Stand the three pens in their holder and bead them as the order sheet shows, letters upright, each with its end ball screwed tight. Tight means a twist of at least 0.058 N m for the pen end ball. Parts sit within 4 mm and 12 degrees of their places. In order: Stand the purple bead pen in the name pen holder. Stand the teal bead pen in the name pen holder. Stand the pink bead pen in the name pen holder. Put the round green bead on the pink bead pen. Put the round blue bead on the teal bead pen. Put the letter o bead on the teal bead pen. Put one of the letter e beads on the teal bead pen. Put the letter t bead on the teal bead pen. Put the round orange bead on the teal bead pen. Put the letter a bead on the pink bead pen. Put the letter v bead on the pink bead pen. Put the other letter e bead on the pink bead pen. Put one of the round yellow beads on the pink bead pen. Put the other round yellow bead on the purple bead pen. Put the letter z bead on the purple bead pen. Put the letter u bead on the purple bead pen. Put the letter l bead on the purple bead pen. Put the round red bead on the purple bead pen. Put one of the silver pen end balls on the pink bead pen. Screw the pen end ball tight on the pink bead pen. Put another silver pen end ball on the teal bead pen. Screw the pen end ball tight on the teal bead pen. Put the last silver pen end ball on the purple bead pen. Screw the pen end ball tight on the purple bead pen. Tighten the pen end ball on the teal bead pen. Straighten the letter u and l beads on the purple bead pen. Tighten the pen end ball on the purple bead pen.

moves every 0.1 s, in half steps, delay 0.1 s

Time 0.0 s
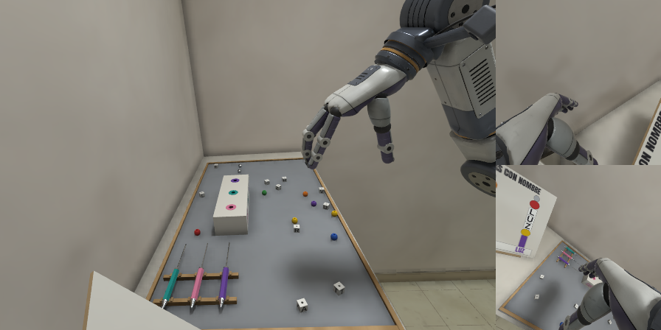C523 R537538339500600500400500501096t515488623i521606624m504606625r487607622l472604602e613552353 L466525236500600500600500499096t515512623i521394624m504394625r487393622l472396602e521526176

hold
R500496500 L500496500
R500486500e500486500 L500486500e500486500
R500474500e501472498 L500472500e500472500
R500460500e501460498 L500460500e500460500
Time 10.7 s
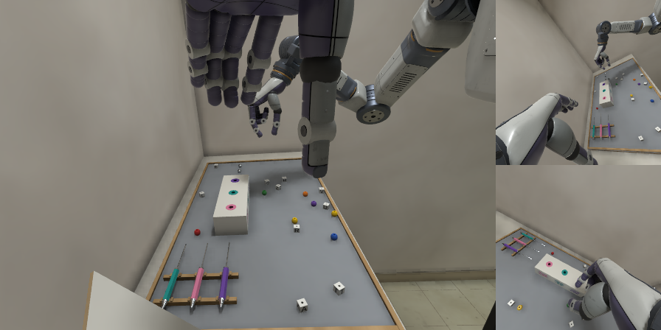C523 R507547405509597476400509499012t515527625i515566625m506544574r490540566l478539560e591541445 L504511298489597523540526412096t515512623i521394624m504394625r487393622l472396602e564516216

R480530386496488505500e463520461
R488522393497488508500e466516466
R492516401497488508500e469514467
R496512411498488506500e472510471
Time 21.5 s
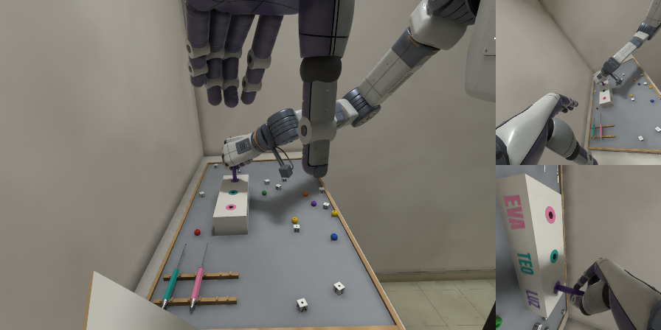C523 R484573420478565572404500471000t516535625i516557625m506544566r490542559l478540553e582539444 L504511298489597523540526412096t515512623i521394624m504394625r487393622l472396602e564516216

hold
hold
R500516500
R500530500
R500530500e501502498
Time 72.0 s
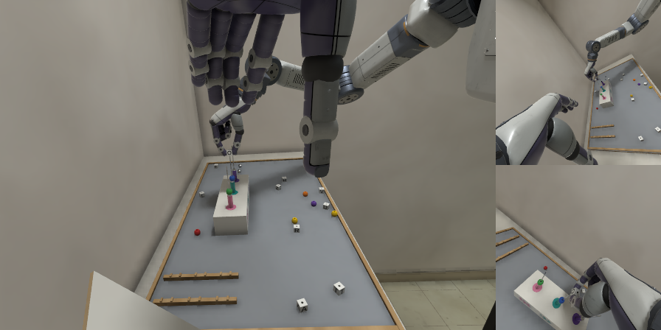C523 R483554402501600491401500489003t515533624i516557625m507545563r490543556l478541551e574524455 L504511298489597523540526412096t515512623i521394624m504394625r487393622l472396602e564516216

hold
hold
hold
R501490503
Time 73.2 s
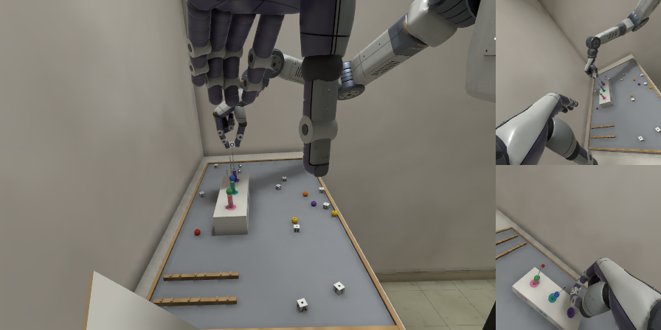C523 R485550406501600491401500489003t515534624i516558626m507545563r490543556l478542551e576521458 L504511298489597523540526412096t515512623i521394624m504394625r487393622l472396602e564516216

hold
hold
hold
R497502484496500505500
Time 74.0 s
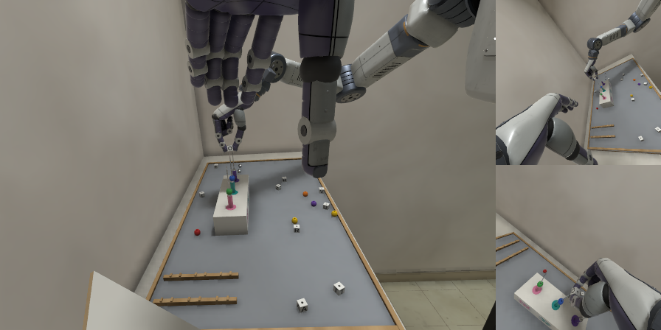C523 R484552401496599488401494488003t515534624i516558626m507545563r490543556l478542551e577524456 L504511298489597523540526412096t515512623i521394624m504394625r487393622l472396602e564516216

R500514500
R500508500
hold
hold
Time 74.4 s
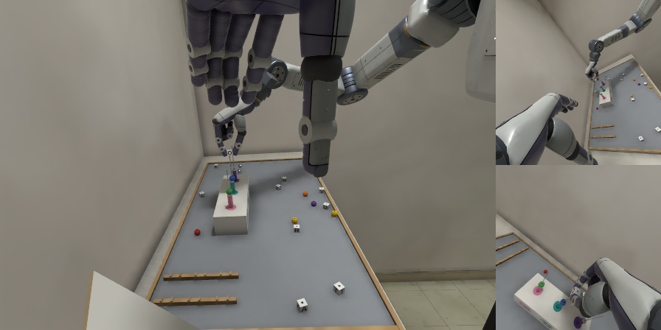C523 R484553401495599488401493488002t515534624i516558626m507545563r490543556l478541551e578525456 L504511298489597523540526412096t515512623i521394624m504394625r487393622l472396602e564516216

hold
R499492504
R499480508
R499478519t502510497i501488496
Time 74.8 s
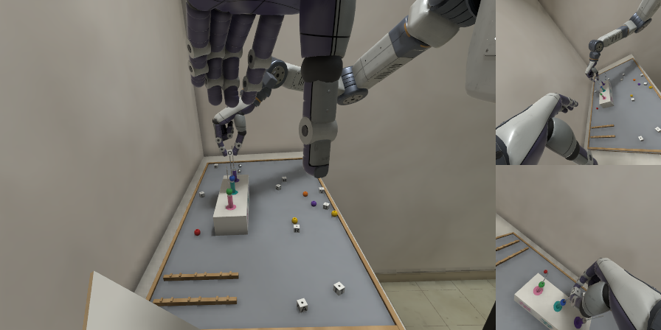C523 R484552401495599488401493488003t515534624i516558626m507545563r490543556l478542551e578524456 L504511298489597523540526412096t515512623i521394624m504394625r487393622l472396602e564516216

R501486526
R501494520
hold
hold
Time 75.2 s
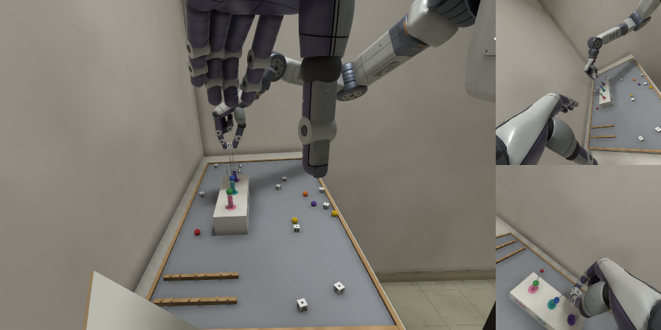C523 R484550405495599488401493488003t516534624i516558626m507545563r490543556l478542551e579522458 L504511298489597523540526412096t515512623i521394624m504394625r487393622l472396602e564516216

hold
hold
hold
R500508483504494501500
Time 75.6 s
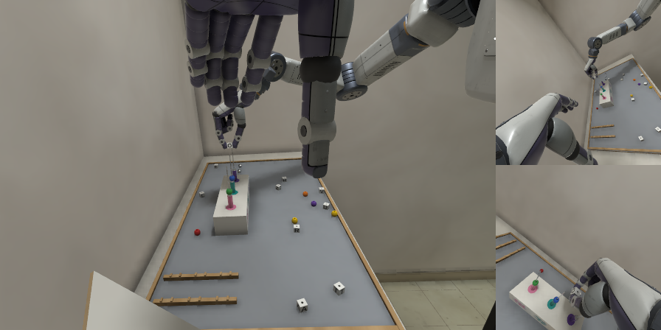C523 R484550405495599488401494488003t516534624i516558626m507545563r490543556l478541551e579522458 L504511298489597523540526412096t515512623i521394624m504394625r487393622l472396602e564516216

R498518470507488505500
R498522476505490504500
R499520491
hold
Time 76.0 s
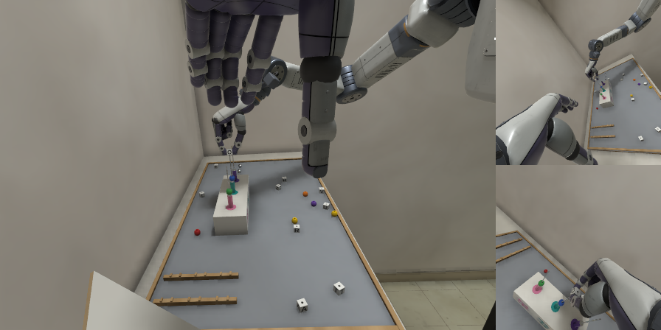C523 R483553401493599491402492482003t516534624i516558626m507545563r490543556l478542551e578524456 L504511298489597523540526412096t515512623i521394624m504394625r487393622l472396602e564516216

R502506501
hold
hold
R499492504
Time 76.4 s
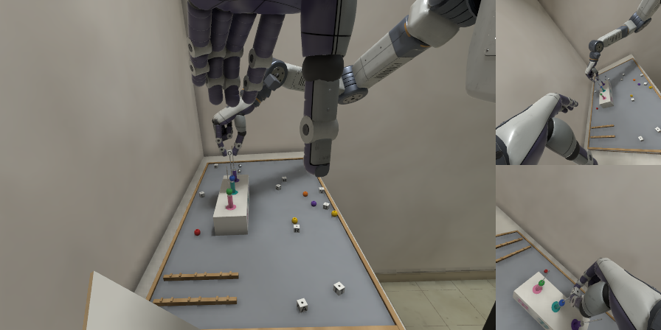C523 R484553401493599491402492482003t516534624i516558626m507545563r490543556l478541551e578524456 L504511298489597523540526412096t515512623i521394624m504394625r487393622l472396602e564516216

R499480508
R499478519
R500486523
R500492517
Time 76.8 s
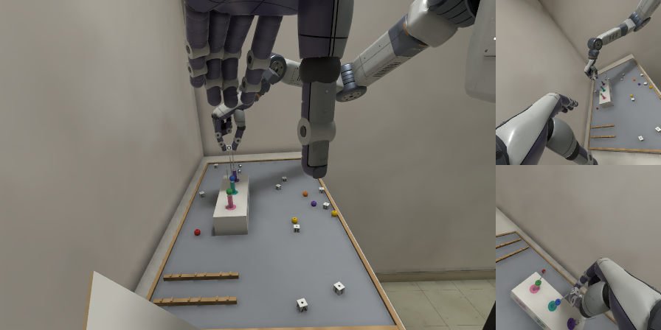C523 R484550404494599491402492482003t516534624i516558626m507545563r490543556l478542551e578522458 L504511298489597523540526412096t515512623i521394624m504394625r487393622l472396602e564516216

hold
R500500500
hold
hold
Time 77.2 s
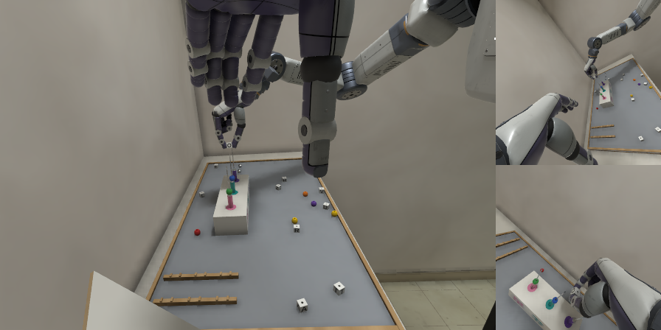C523 R484550405494599491402492482003t516534624i516558626m507545563r490543556l478542551e578521459 L504511298489597523540526412096t515512623i521394624m504394625r487393622l472396602e564516216

hold
R501510485
R500520472
R499524478
R499520491
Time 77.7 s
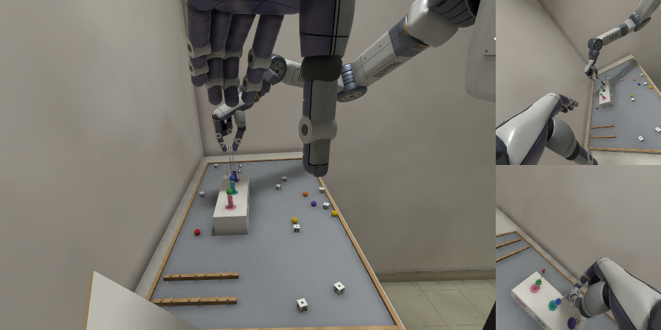C523 R484552401494599490402492482003t516534624i516558626m507545563r490543556l478542551e578524456 L504511298489597523540526412096t515512623i521394624m504394625r487393622l472396602e564516216

R500512500500502500500
hold
Rt500510497i502487496
hold
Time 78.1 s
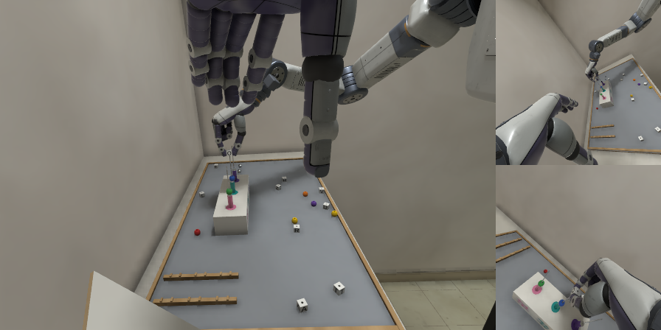C523 R484554401493599491402492483003t516534624i516558626m507545563r490543556l478541551e578524456 L504511298489597523540526412096t515512623i521394624m504394625r487393622l472396602e564516216

R499504502
R500494504
R502482507
R500478517
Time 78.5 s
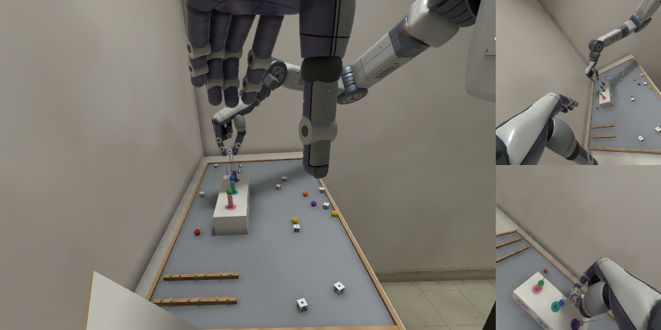C523 R484553402494599491402492483003t515534624i516558626m507545562r490543556l478542551e578524457 L504511298489597523540526412096t515512623i521394624m504394625r487393622l472396602e564516216

R500484523
R500494517
R500498506
hold
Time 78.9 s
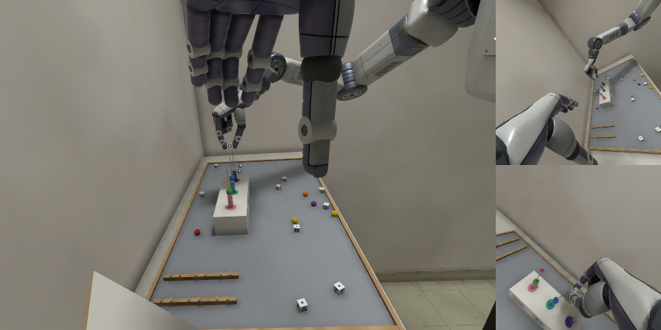C523 R484550405494599491402492483003t515534624i516557626m507545562r490543556l478542551e579522458 L504511298489597523540526412096t515512623i521394624m504394625r487393622l472396602e564516216

hold
hold
R502502490511506504500
R501506479524510509500
R503510475526512510500
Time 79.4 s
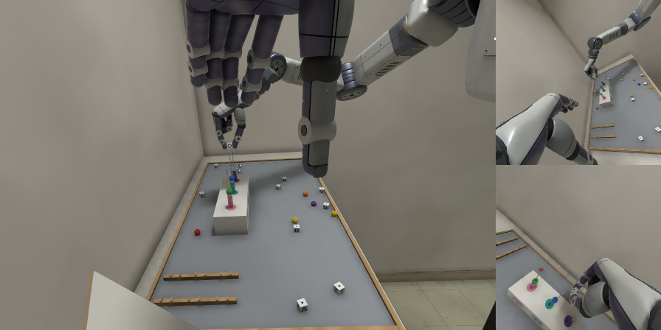C523 R484550404491600496402491485003t515534624i516557626m507545562r490543556l478542551e577523456 L504511298489597523540526412096t515512623i521394624m504394625r487393622l472396602e564516216

R502514477523510508500
R500516487514506507500
R500516496
hold
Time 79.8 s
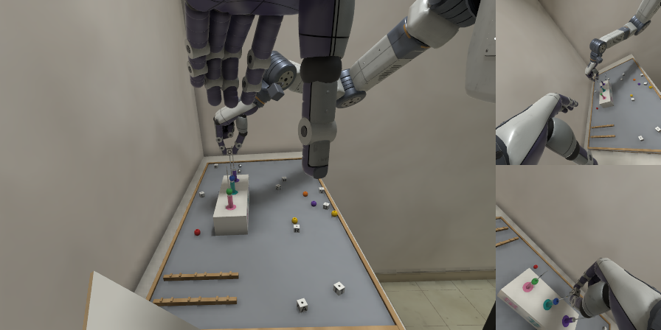C523 R484553401486598511401487489003t515534624i516557626m507545562r490543556l478542551e575527453 L504511298489597523540526412096t515512623i521394624m504394625r487393622l472396602e564516216

R502506501
R500506500501500498500
hold
hold
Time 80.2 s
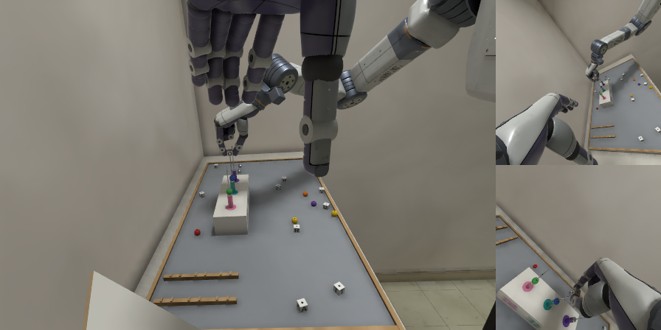C523 R484554401486598511401487490003t515534624i516558626m507545562r490543556l478542551e575527453 L504511298489597523540526412096t515512623i521394624m504394625r487393622l472396602e564516216

R501498503
R501492503
R499492502
hold
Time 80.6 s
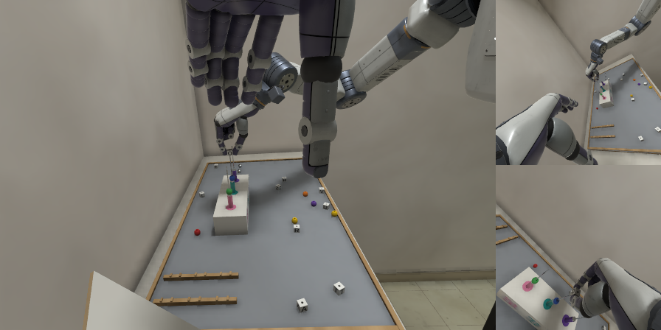C523 R484553401486598511401487490003t515534624i516558626m507545562r490543556l478542551e575527453 L504511298489597523540526412096t515512623i521394624m504394625r487393622l472396602e564516216

hold
hold
R500502500
R500506500
R500510500
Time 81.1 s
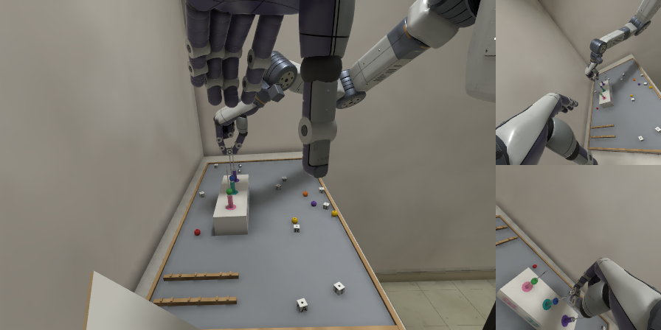C523 R484553401486598511401487490003t515534624i516558626m507545562r490543556l478542551e575527453 L504511298489597523540526412096t515512623i521394624m504394625r487393622l472396602e564516216

R500508500
R500504500
hold
hold
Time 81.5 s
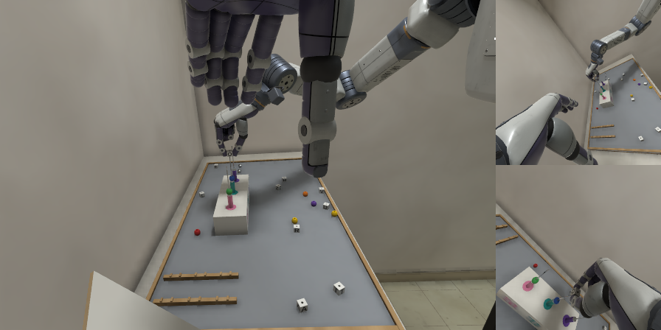C523 R484554401486598511401487489003t515534624i516558626m507545562r490543556l478542551e575527453 L504511298489597523540526412096t515512623i521394624m504394625r487393622l472396602e564516216

R499506502487500500500
R500512504475500497500
R502518507471500498500t502511497
R500524506473500499500
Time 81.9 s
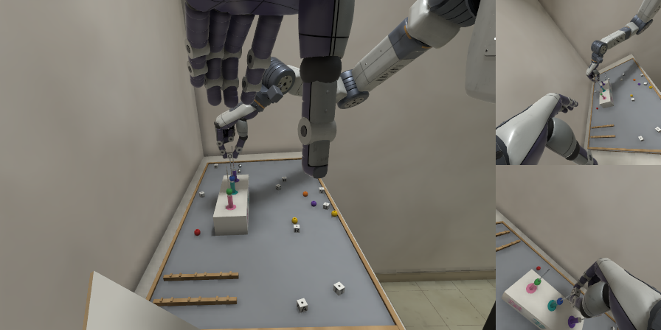C523 R484556401488599497401487491003t515534624i516557626m507545562r490543556l478541551e579527455 L504511298489597523540526412096t515512623i521394624m504394625r487393622l472396602e564516216

R499540504484500498500
R499552502
R501548498
R500534500t501509498i501491497
